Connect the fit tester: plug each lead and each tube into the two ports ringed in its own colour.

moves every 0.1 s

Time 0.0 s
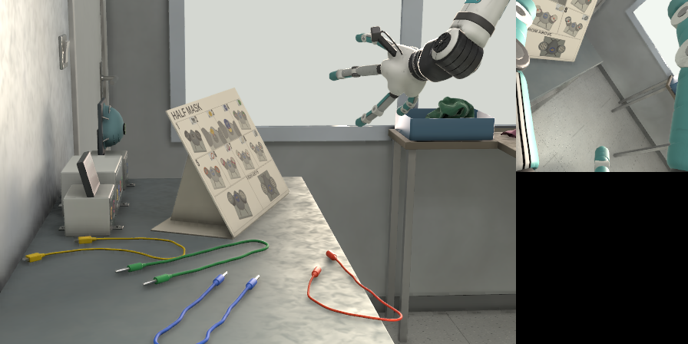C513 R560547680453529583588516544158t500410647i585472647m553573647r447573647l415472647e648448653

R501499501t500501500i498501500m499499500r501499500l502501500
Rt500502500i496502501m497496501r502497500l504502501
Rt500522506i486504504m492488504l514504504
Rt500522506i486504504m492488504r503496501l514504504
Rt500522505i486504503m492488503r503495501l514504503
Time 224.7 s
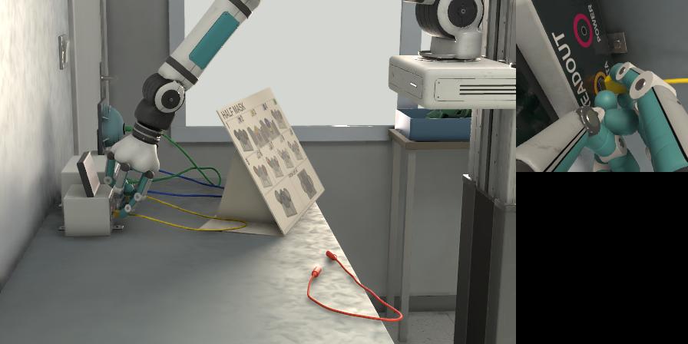C513 R429611679459591500539517409028t500532591i524493653m514520653r508494626l518504607e526482698

hold
R500498501
hold
R502498501
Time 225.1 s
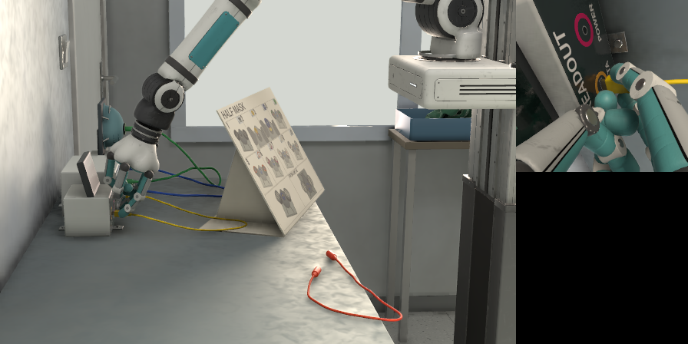C513 R429611679459591500539517409028t500532591i524493653m514520653r508494626l518504606e526482698

R503499501
R503499502
R502498502
R500497501
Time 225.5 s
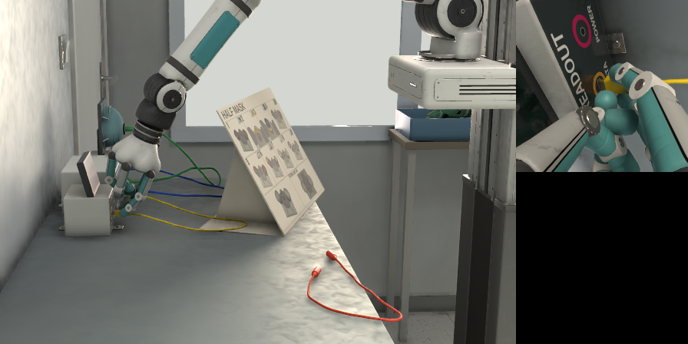C513 R430611680459591500539517409028t500532591i523493653m514519653r508494626l518504607e526481698

R499498501
R498499501
R498499501
R498499501
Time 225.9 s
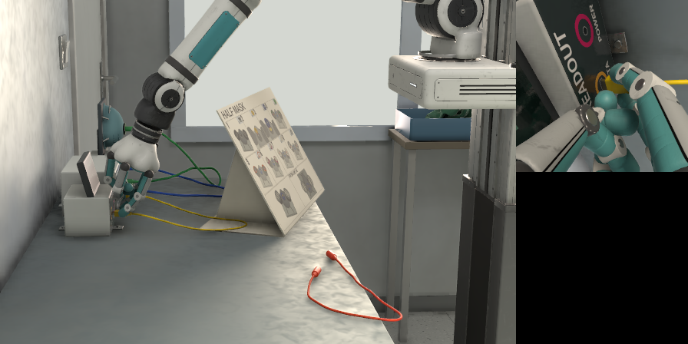C513 R429611679459591500539517409028t500532592i524493653m514520653r509494626l518504606e526482699

R498498501
hold
R499499501
hold
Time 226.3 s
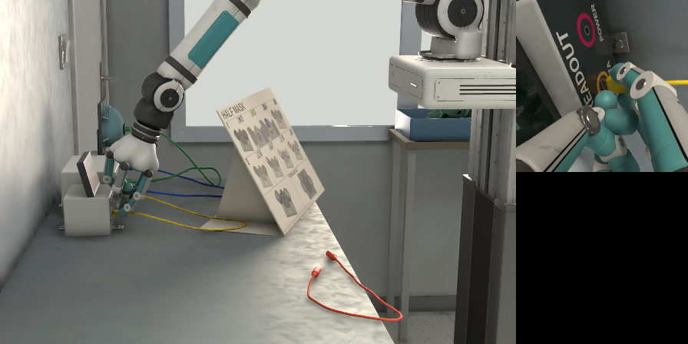C513 R429610679459591500539517409029t500532591i524493653m514520653r508494626l518504607e526482699

hold
R502499501
R504499501
R505499501
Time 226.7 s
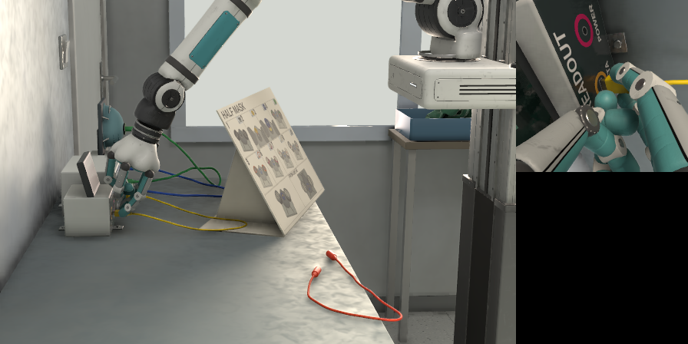C513 R430611679459591500539517409028t500532591i524493653m514519653r509494626l518504606e526482699

R505499501
R504498501
hold
hold
hold
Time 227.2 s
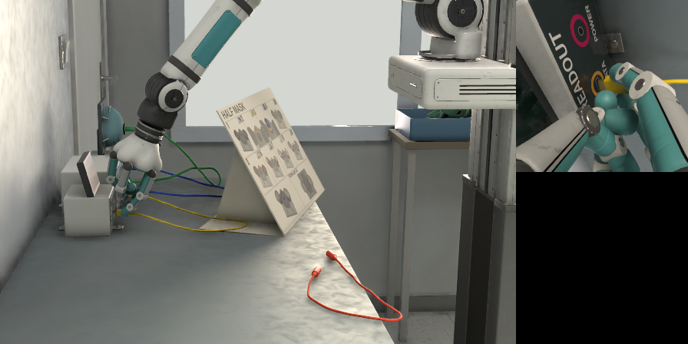C513 R431610679459591500539517409028t500532591i523493653m513519653r508494626l518504607e526481698

R501500502500499498500
R500500501500499497500
R499499501500499498500
R499499501
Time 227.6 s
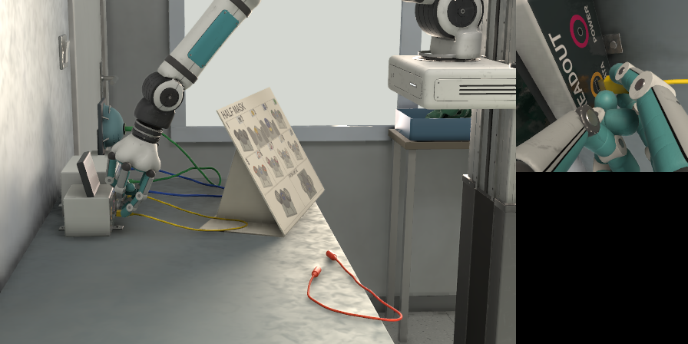C513 R430611679462592499540516410028t500532591i523493653m513519653r509494626l518504606e526482699

R499499501
R499499501
R498498501
R497499501
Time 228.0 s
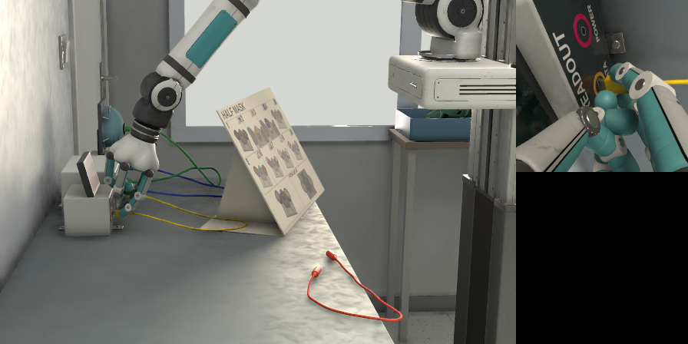C513 R429611679462592499540516410028t500531591i524493653m513519653r508494626l518504607e525482699

R497499501
hold
R498498500
hold
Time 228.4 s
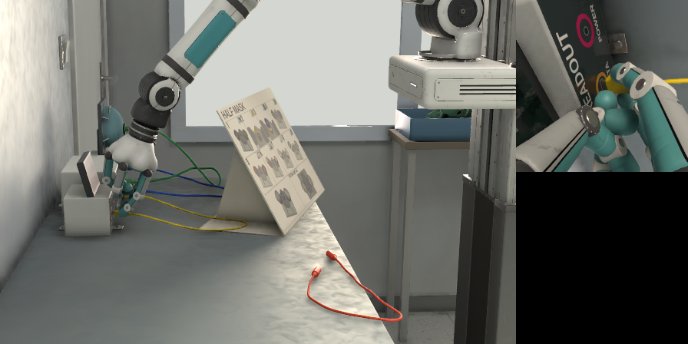C513 R429611679462593499541516410029t500532591i524493653m514520653r509494626l518504606e525483699

hold
hold
R497498501
R496498501
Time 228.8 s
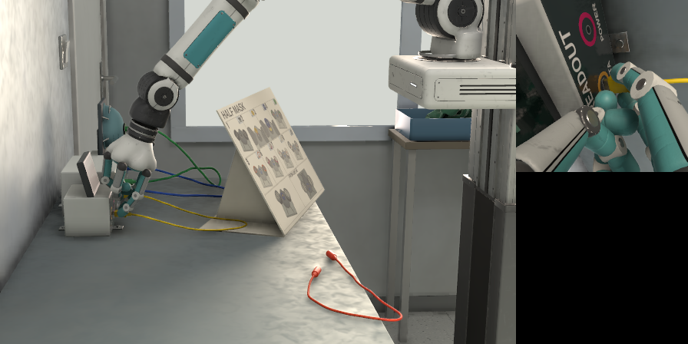C513 R428611679462593499540516410028t500532591i525493653m514520653r508494626l518504607e525483699

R496498501
R496497500
hold
R498498501
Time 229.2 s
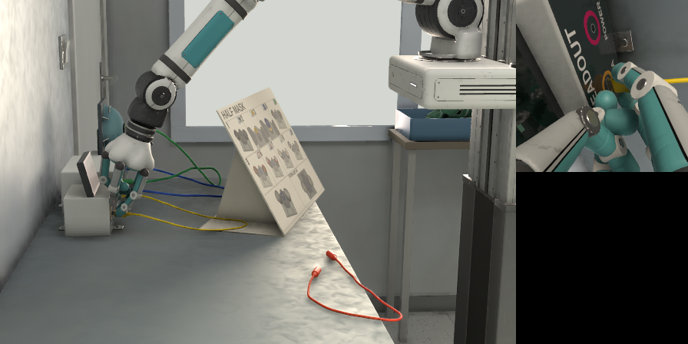C513 R427610679462593499540516410029t500532591i525494654m515520653r509494626l518504606e525484699

hold
hold
R504499501
R510500502
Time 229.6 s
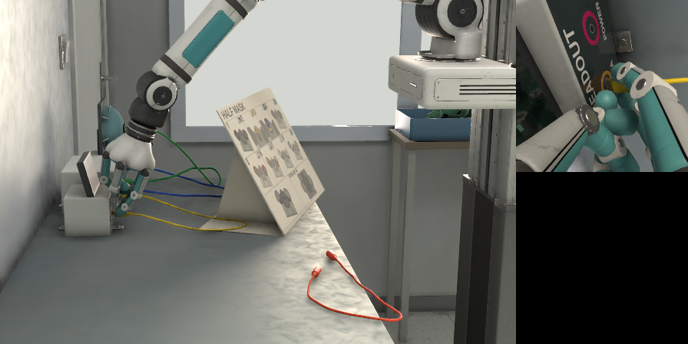C513 R428611679462593499540516410028t500532591i524493653m514519653r509494626l518504606e525484699

R518501502499501500500
R525503502498501499500
R524508501498501499500
R519513501498501499500
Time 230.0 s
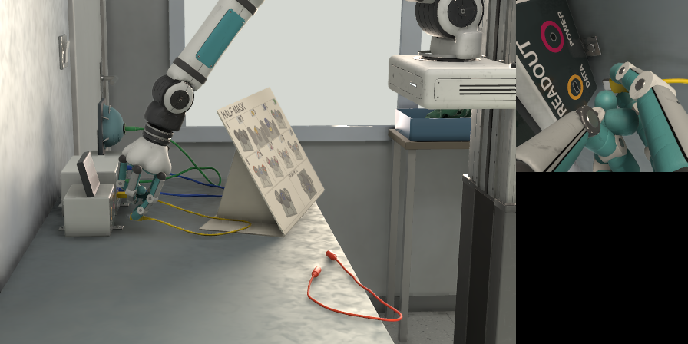C513 R437613679463593498539513409028t500532591i524493653m513519653r509494626l518504606e527479699

R512514501
R506513501499500499500
R503510501499500499500
R501508501499500499500
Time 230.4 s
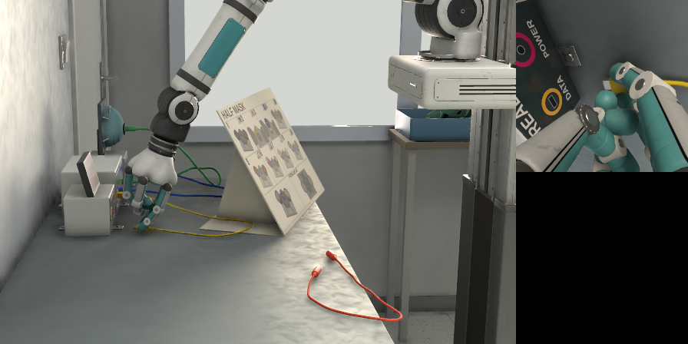C513 R439619679464593496539511409028t500532592i524493653m513519653r509494626l518504606e526482699

hold
hold
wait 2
Ri506498500m504504500
hold
